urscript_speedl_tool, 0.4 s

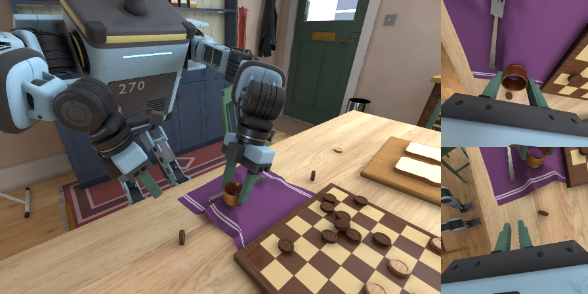R -144 301 370, 34 93 13, 60 -11 -80, 16. L 29 327 395, -26 95 -19, 59 0 -81, 50. Base. Camera 388, 0 48 88, 100 1 0

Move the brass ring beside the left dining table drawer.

speedl(in_tool([0.000, 0.000, 0.000, 0.00, 0.00, 0.00]), a=5) # right
rq_move(218) # right
speedl(in_tool([-0.002, -0.002, -0.008, 0.00, 0.00, 0.00]), a=5) # left
rq_move(153) # left
set_base([0.000, 0.000, 0.000])
